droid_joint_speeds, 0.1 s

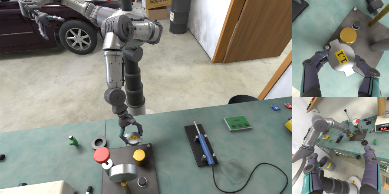R joints 142 54 48 104 8 -52 36, 321 -87 368, 2 96 -29, 89 -14 -42, 83, tips 0 -50 96, 8 49 97, -8 49 97. L joints 120 2 -21 86 151 23 0, 399 373 97, 14 51 -85, 97 -26 0, 47, tips 0 32 96, 8 -27 97, -8 -26 97. Torso joints 421. Camera 589 603 625, -52 -44 -73, -61 79 -4

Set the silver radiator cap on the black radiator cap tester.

[-0.01, 0.02, -0.01, 0.00, -0.01, -0.01, -0.01, 0.00, 0.000, 0.000, 0.000, 0.000, 0.000, 0.000, 0.000, 0.000, 0.000, -0.13, 0.46, 0.28, -0.56, -0.43, 0.36, -0.01, 0.62, 0.000, 0.000, 0.000, 0.000, 0.000, 0.000, 0.000, 0.000, 0.000, 0.004]
